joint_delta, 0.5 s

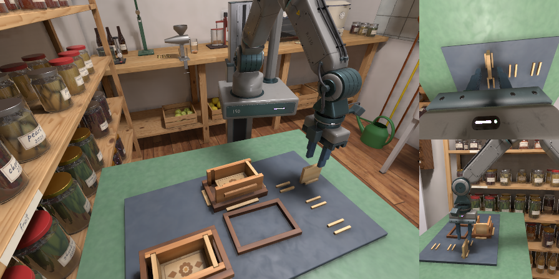R joints -1 37 16 101 -14 44 -84, 570 109 102, 1 0 -100, 96 30 1, 36. Torso joints 480. Base. Camera 1031 -204 516, -82 1 -57, 4 100 -5

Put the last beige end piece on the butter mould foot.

R494535490506487459509500 B500500500
